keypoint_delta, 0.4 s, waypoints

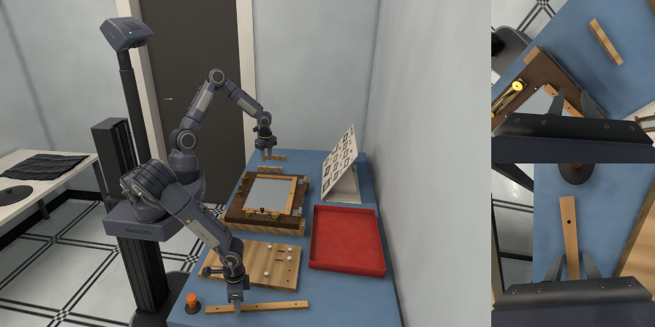R -74 880 731, 1 100 1, -3 -1 100, 38. L 72 754 1552, 1 100 0, 87 -1 50, 31. Base. Camera 907, -2 45 89, 100 5 0

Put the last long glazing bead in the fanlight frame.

R501514501497500525499500471 L501499501 B500500500
